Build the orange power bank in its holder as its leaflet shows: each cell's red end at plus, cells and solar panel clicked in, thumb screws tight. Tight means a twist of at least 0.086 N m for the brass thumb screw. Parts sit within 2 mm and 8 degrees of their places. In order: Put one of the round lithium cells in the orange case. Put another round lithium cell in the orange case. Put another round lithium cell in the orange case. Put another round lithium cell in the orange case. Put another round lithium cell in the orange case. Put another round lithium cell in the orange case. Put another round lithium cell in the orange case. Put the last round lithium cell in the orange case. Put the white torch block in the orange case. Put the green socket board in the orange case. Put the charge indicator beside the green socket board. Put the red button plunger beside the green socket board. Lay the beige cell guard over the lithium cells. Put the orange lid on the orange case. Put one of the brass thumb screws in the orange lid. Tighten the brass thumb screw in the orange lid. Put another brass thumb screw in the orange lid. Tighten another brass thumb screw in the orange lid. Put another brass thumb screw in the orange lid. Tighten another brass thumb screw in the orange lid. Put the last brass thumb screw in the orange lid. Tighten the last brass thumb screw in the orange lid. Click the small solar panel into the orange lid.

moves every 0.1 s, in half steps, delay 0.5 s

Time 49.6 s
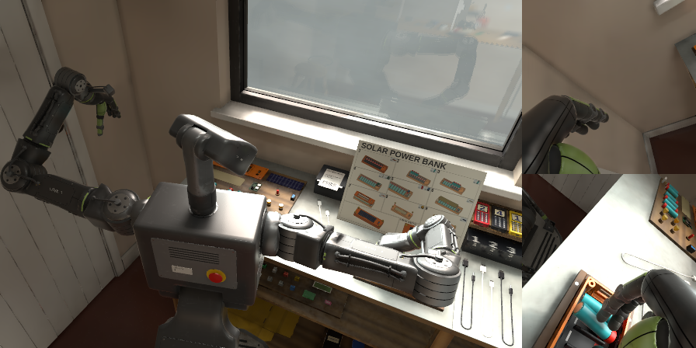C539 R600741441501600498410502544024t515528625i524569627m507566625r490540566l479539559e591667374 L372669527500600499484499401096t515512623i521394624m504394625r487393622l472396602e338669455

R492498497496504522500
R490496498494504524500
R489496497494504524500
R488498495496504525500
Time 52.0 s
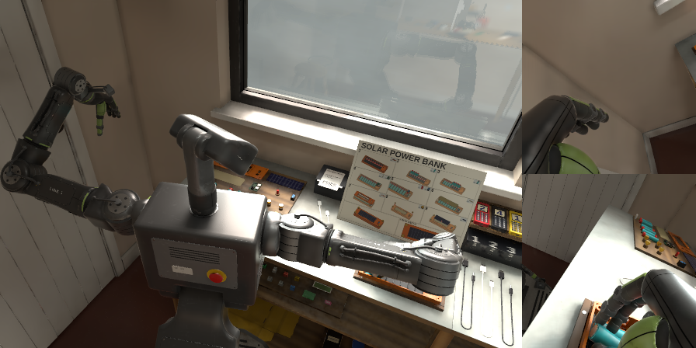C539 R593745438464593492417472549016t515530625i524562626m507560626r490540566l479539559e595671383 L372669527500600499484499401096t515512623i521394624m504394625r487393622l472396602e338669454

Rl500500498
R500496503r500500497l500500498
R500488503
R500478500t501517495r500501497l500501498
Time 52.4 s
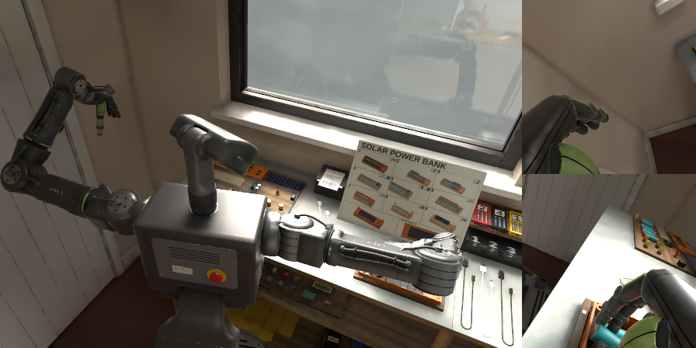C539 R594745438464593492417473549013t515533624i523561625m506561625r490540563l479540556e595671383 L372669527500600499484499401096t515512623i521394624m504394625r487393622l472396602e338669454

R499478499506498498500
R499484499510498494500
R500492500515500492500r500501499l500501499
R500496500515500492500
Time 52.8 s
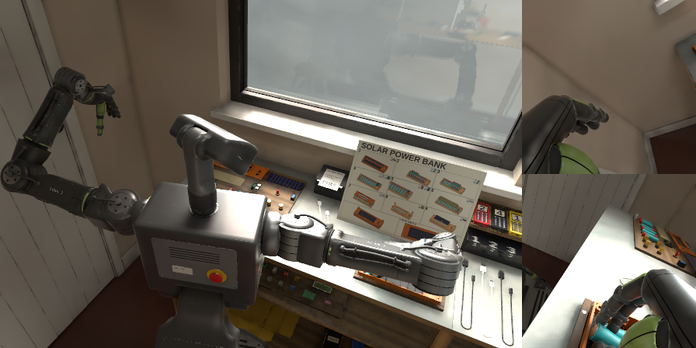C539 R594744438464593492417473549013t515533624i524561625m507561625r490540559l479540554e595671383 L372669527500600499484499401096t515512623i521394624m504394625r487393622l472396602e338669454

R500498497516500491500
R500498497516500491500r499501499l500500499e486502472
R499498499517500493500
R500498500517500493500
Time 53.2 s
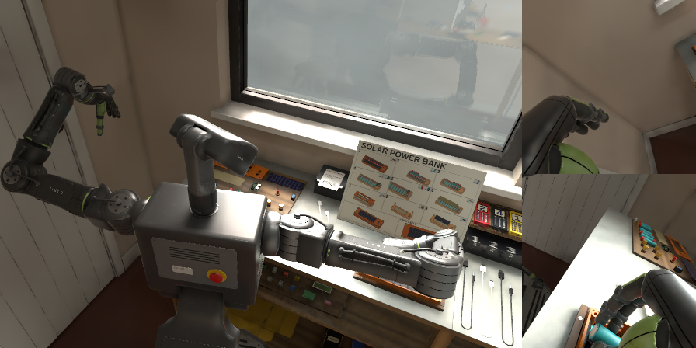C539 R594741438467594496416472546013t515533624i524561625m507561625r490541557l478541552e594669379 L372669527500600499484499401096t515512623i521394624m504394625r487393622l472396602e338669454

R500498500517500493500
R499500499515500492500
hold
hold
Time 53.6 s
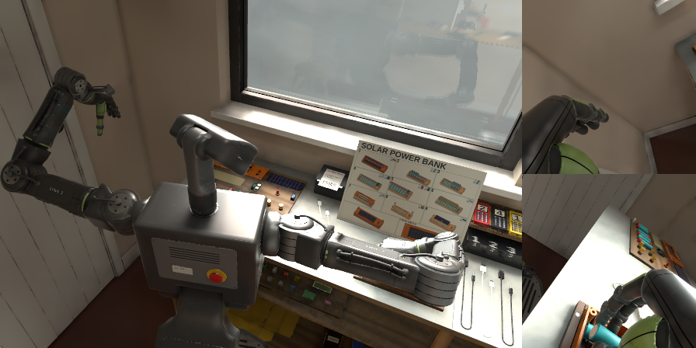C539 R594741438473596508414472543013t515533624i524561625m507561625r490542556l478542551e591670374 L372669527500600499484499401096t515512623i521394624m504394625r487393622l472396602e338669455

hold
R501506499501496499500
R501512499501494499500
R500514500
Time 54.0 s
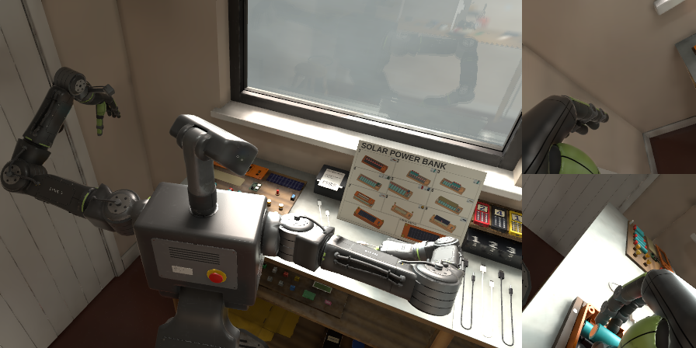C539 R594741438478596519413472540013t515533624i524561625m507561625r490542556l478542551e589669370 L372669527500600499484499401096t515512623i521394624m504394625r487393622l472396602e338669455

R500514500
R500510500
R499506499
R499504499
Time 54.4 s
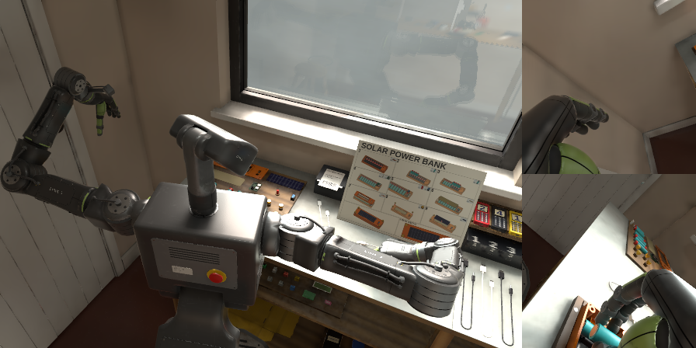C539 R594742438478596520412472538013t515533624i524561625m507561625r490542556l478542551e590670371 L372669527500600499484499401096t515512623i521394624m504394625r487393622l472396602e338669455

R500504500
R501502504491500505500
R501500507485500508500
R500500506488500505500
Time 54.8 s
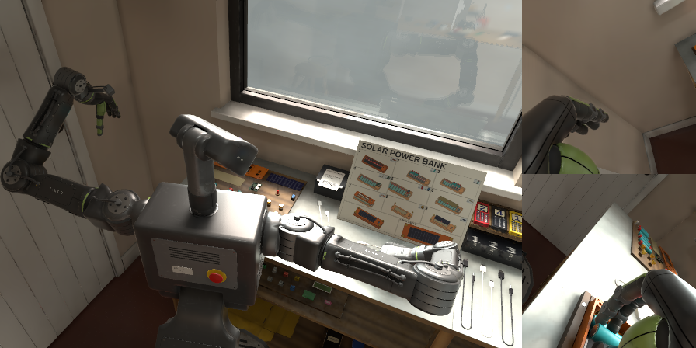C539 R594745438478596519412472537013t515533624i524561625m507561625r490542556l478542551e590670372 L372669527500600499484499401096t515512623i521394624m504394625r487393622l472396602e338669455

hold
R500498500
hold
hold
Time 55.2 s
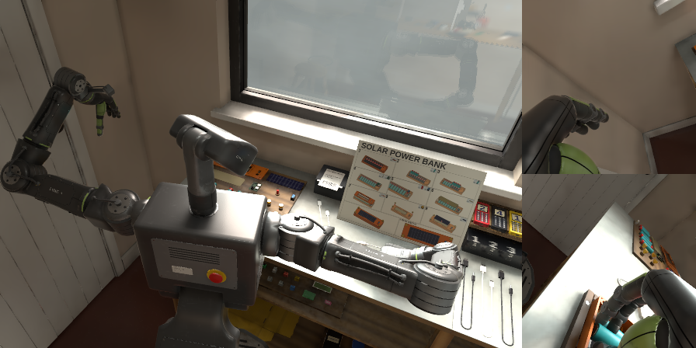C539 R594746438475596516412471538013t515533624i524561625m507561625r490542556l478542551e592671374 L372669527500600499484499401096t515512623i521394624m504394625r487393622l472396602e338669455

hold
Rt501509498i499496499m499496499
Rt501500500i500499500m500499500
Rt500498500i500502500m500502500
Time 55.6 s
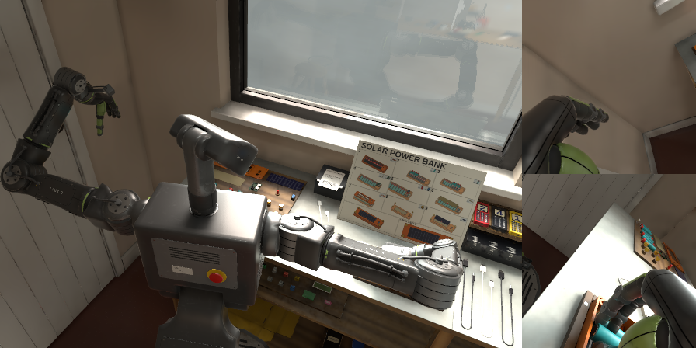C539 R594746438474596512413472539013t515533624i524561625m507561625r490542556l478542551e592671375 L372669527500600499484499401096t515512623i521394624m504394625r487393622l472396602e338669455

Rt500496500i500504500m500504500
hold
Ri500502500
Rr500498503l500499501
Rr500498506l501498505
Rl501499504
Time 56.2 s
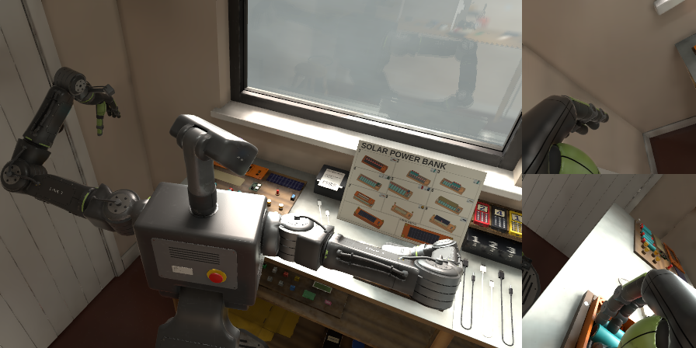C539 R594746438474596512413472539017t515530625i524562625m507562625r490542556l478542551e592671375 L372669527500600499484499401096t515512623i521394624m504394625r487393622l472396602e338669455

Rl501499506
R499490501496500496500r500500502
R497474503491500484500r500500502l500499504
R506468510489502475500r500500502l500500502
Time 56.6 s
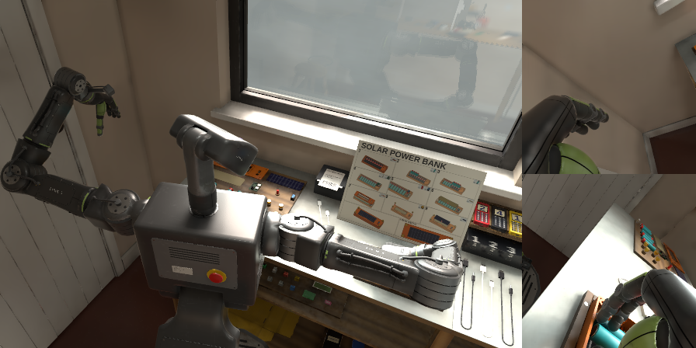C539 R594746438474596512413472539022t515528625i524565625m506565626r490541557l478541551e592671375 L372669527500600499484499401096t515512623i521394624m504394625r487393622l472396602e338669455

R524476521487504474500r500500502
R528490523487504477500r500500502l501500501
R519502512487502477500
R507510502490500482500
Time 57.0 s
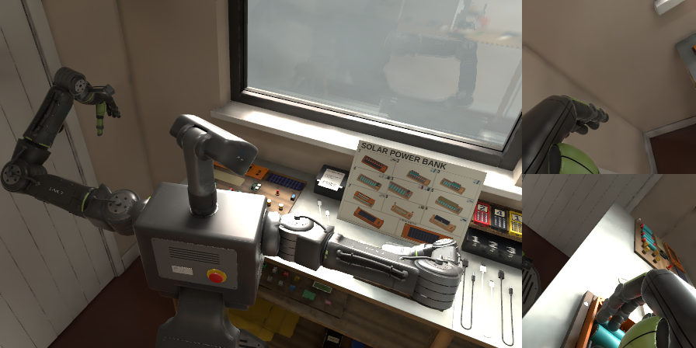C539 R594744438477597510412475540022t515528625i524565625m506565626r490540563l479539558e591669373 L372669527500600499484499401096t515512623i521394624m504394625r487393622l472396602e338669455

R500516500
R499520501
R500524500
R501522501
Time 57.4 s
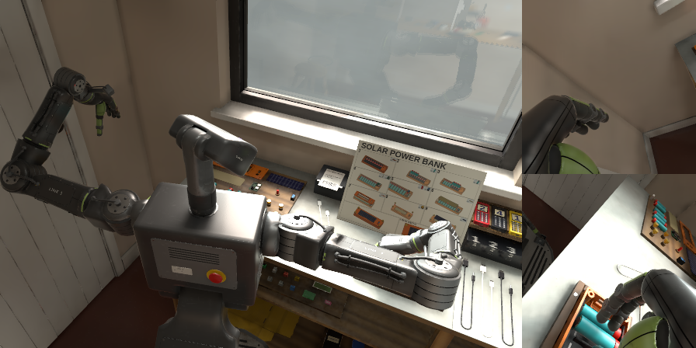C539 R599741441496600501410496543022t515528625i524565625m506565626r490540565l479539560e591667374 L372669527500600499484499401096t515512623i521394624m504394625r487393622l472396602e338669455

Ri500502501
R503502500i500504502m500503501
R504478499m500504501
R503470500i500504501
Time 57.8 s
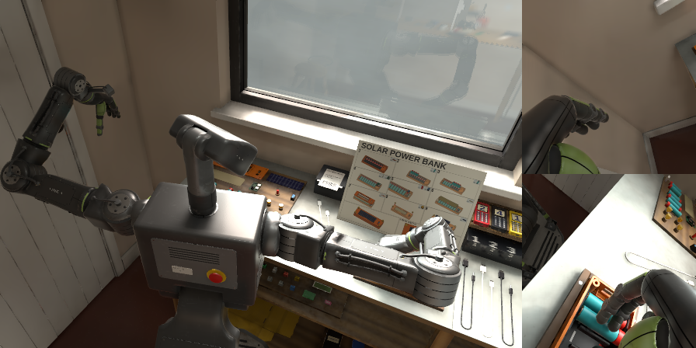C539 R600744441502600498410503543021t515528625i524564625m506564625r490540566l479539560e592667375 L371669527500600499484499401096t515512623i521394624m504394625r487393622l472396602e338669455

R499480501i500500499m500501500
R499492501m500499500
Ri500499500
hold
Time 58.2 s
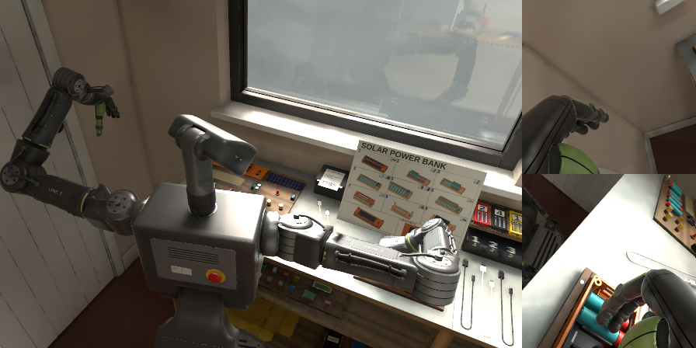C539 R600744441502600498410502543022t515528625i524565626m506565625r490540566l479539560e591667375 L371669527500600499484499401096t515512623i521394624m504394625r487393622l472396602e338669455

R494490505
R485470513
R464462529
R438472550501500501500
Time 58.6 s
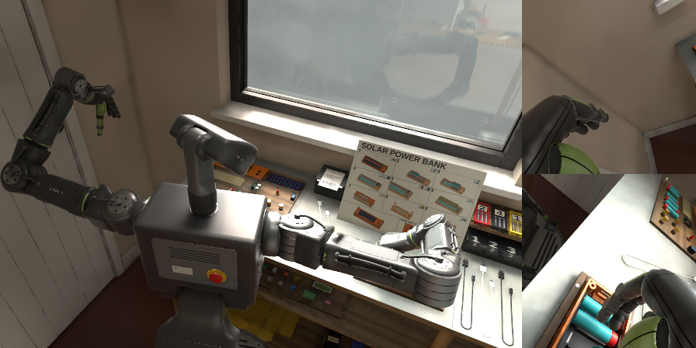C539 R600740441502600498410503543023t515528625i524566625m506566625r490540566l479539560e591666374 L372669527500600499484499401096t515512623i521394624m504394625r487393622l472396602e338669455

R415486567503500503500
R403494575501502504500
R399498579501500504500
R397498580504500504500
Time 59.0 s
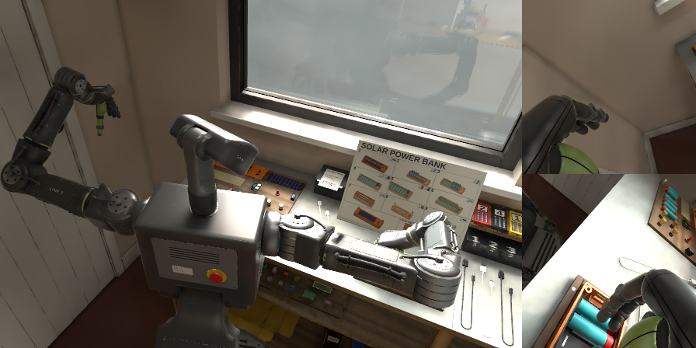C539 R598736443502600498410503543022t515528625i524566626m506565625r490540566l479539560e591666374 L372669527500600499484499401096t515512623i521394624m504394625r487393622l472396602e338669455

R400498580504500504500
R402498579504500504500
R399498579502500506500
R400498578
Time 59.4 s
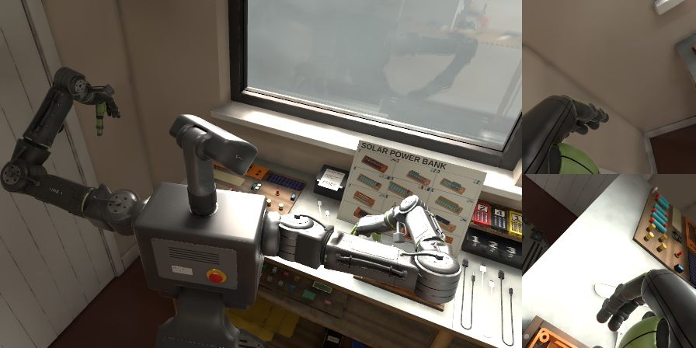C539 R579734457500600499410501544022t515528625i524566626m506565625r490540566l479539560e594668381 L372669527500600499484499401096t515512623i521394624m504394625r487393622l472396602e338669455

R400498578503500503500
R400496578504500504500
R400498578504500504500e490534613
R400498578504502504500e479526618
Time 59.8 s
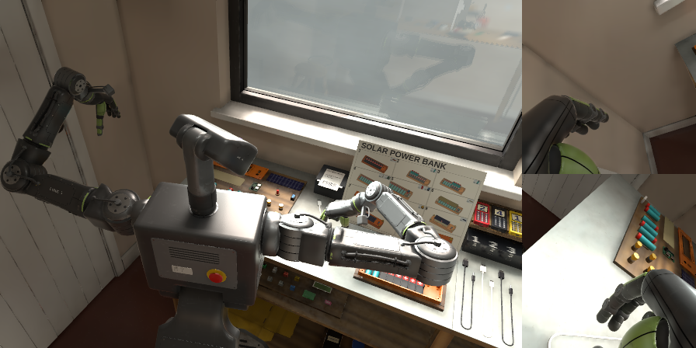C539 R557734474498600501410498543022t515528625i524566626m506565625r490540566l479539560e600675399 L372669527500600499484499401096t515512623i521394624m504394625r487393622l472396602e338669455

R400498578
R400498578503500503500
R403498578504500504500
R405498577
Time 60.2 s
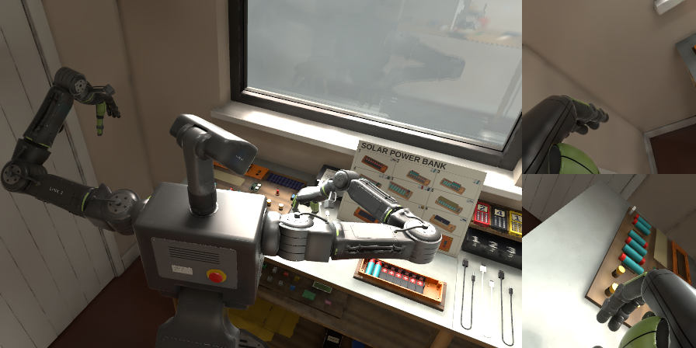C539 R535734491495600502410495543022t515528625i524566626m506565625r490540566l479539560e599684423 L372669527500600499484499401096t515512623i521394624m504394625r487393622l472396602e338669455

R403498578503500503500e432508601
R403498578503500503500
R409504573503502503500
R417516566503502503500
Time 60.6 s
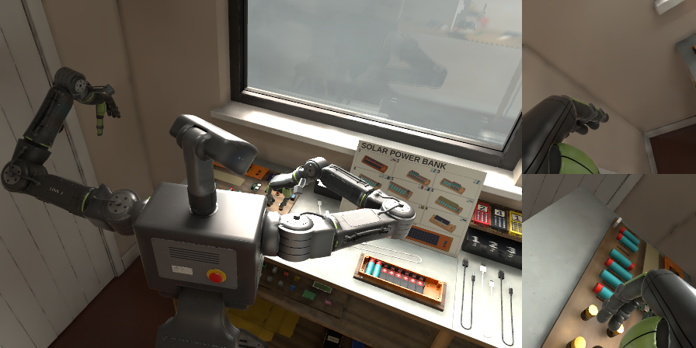C539 R512734508493600503410492543022t515528625i524566626m506565625r490540566l479539560e589689449 L371669527500600499484499401096t515512623i521394624m504394625r487393622l472396602e338669455

R435524553503500503500
R461530535503500503500
R483526517
R497512505
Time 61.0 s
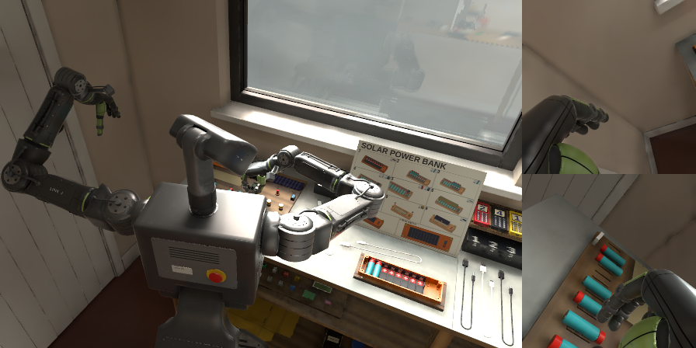C539 R490734525491599504410490543022t515528625i524566626m506565625r490540566l479539560e572692469 L371670528500600499484499401096t515512623i521394624m504394625r487393622l472396602e338669455

hold
hold
R501498499
R495500494
